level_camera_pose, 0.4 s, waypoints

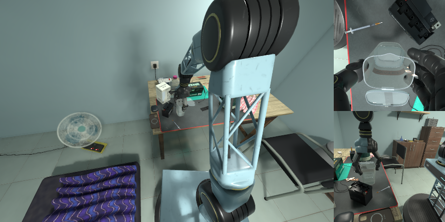R 111 610 621, 0 100 0, -26 0 96, 79, tips 0 -53 176, 30 42 178, 0 49 178, -30 43 178. Base. Head 2 48. Camera 1496, 0 74 67, 100 0 0
R528652405500600500474500596079t500500500i500500500m500500500r500500500 B500500500 E500500

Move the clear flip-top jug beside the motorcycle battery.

R525654406500600500520500598065t500510499i500497499m500489499r500496499
